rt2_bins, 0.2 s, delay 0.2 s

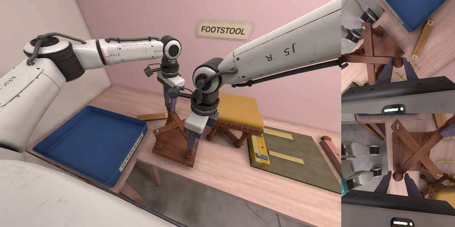R 386 21 937, 0 0 -100, 99 -17 0, 47. L 537 168 937, 0 0 -100, 57 82 0, 36. Base. Camera 146 27 1313, 66 23 -72, 33 -94 0

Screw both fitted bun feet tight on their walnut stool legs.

0 128 128 128 128 128 128 161 128 128 128 128 128 128 153 128 128 128
